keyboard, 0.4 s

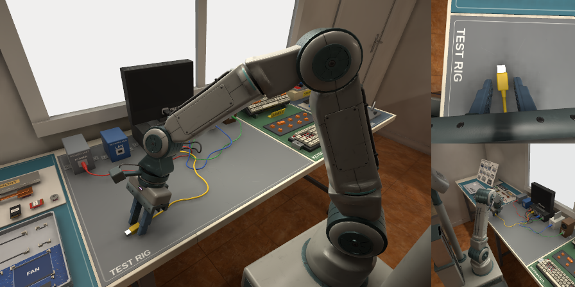R -169 490 381, -30 91 -28, -70 -1 71, 32. Camera 505, 2 54 84, 100 -4 0

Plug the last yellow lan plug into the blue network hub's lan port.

> f1 s1 x32
